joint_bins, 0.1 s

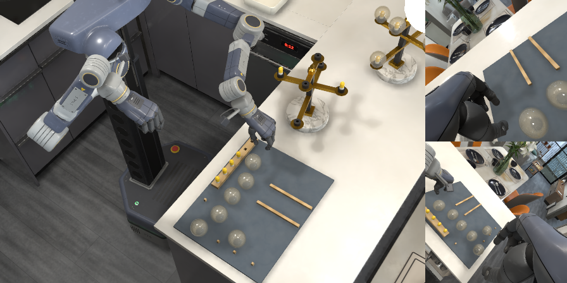R joints 91 90 -36 108 101 -105 12, 344 -372 411, 0 0 -100, 99 15 0, 24, tips 15 20 125, 15 74 126, 6 44 75, -10 40 66, -21 40 59. L joints -5 72 -78 66 34 -78 69, 570 -105 125, 0 0 -100, -100 6 0, 16, tips 15 -26 124, 15 -69 125, 7 -44 74, -10 -40 66, -21 -39 60. Torso joints 703. Base. Camera 1047 -1073 1614, -34 49 -80, 87 49 -8

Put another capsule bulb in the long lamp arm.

130 127 130 129 129 127 127 63 128 128 128 128 128 128 128 128 128 128 128 128 128 128 128 128 128 128 130 127 126 130 43 128 128 128 128 128 128 128 128 128 128 128 128 128 128 128 128 117 121 128
